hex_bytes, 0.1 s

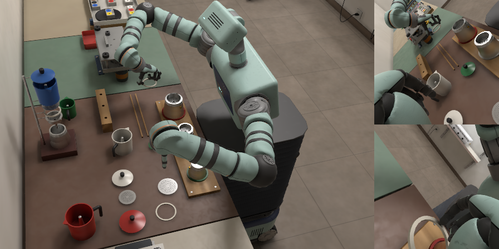R -115 1053 1302, -1 100 1, 89 1 46, 34, tips 12 9 92, 13 72 93, 6 38 53. L -45 921 793, 0 100 0, 36 0 -93, 52, tips 13 5 104, 12 -84 105, 5 -37 62. Base. Camera 1177, 3 70 71, 100 -4 0

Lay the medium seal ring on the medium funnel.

6E783B7F680B8098D0C5F8008008008008008008008008008008008008008008005A5800800800800800800800800800800800800
